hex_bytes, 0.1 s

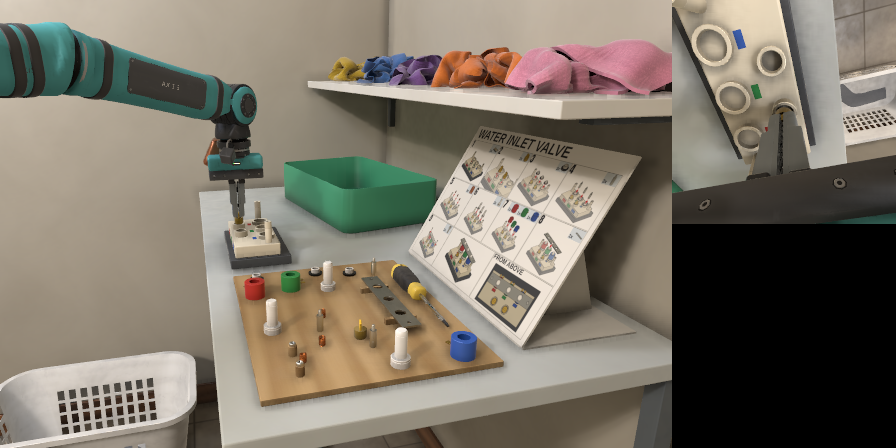R -213 289 1092, 0 100 0, -97 0 -26, 2. Camera 376, 0 28 96, 100 1 0

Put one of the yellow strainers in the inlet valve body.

7FF7FF817800800800FFF
